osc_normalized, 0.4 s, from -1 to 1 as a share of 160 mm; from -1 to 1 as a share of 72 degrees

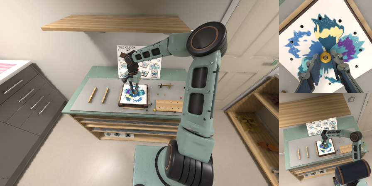R 488 212 939, 0 0 -100, 38 92 0, 24. Base. Camera -3 139 1491, 65 4 -76, 6 -100 0

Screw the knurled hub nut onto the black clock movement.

[-0.006, 0.000, -0.002, -0.005, -0.001, -0.691, 0.79, 0.000, 0.000, 0.000]
